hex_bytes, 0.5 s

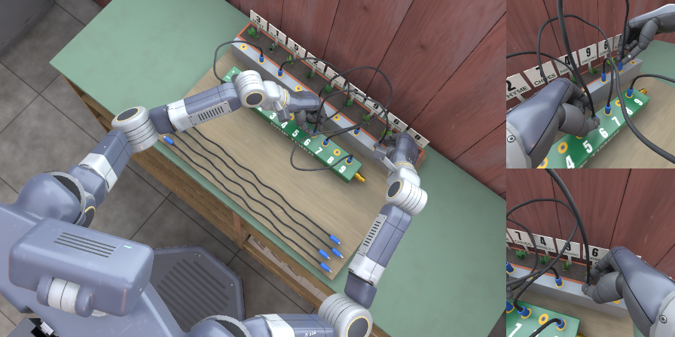R 337 1243 425, -35 84 42, 68 -8 73, 0, tips 15 36 124, 17 53 126, 6 44 72, -10 40 64, -21 39 57. L 172 1272 476, 33 85 -42, -86 8 -51, 5, tips 15 -32 124, 16 -61 125, 6 -44 74, -10 -40 66, -22 -39 59. Base. Camera 1363, 1 96 28, 100 -1 0

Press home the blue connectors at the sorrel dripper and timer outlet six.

7CC7DE8427F78087FCFF58048407E68097B67E18018027BF8027FD7C180280E7CF8038047FD800800800F15800800800800800800800800800800800800800800800800800800
